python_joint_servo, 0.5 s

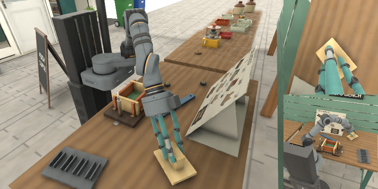R joints -36 84 41 79 11 27 -33, 626 -335 69, 49 -36 -79, -59 -81 0, 43. Torso joints 672. Base. Camera 745 -683 546, -45 69 -56, 85 52 -4
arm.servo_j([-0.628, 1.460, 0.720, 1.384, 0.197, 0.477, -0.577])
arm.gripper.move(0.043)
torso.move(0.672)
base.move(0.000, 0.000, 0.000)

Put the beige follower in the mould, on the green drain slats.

arm.servo_j([-0.793, 1.572, 0.442, 1.638, -0.201, 0.471, 0.006])
arm.gripper.move(0.033)
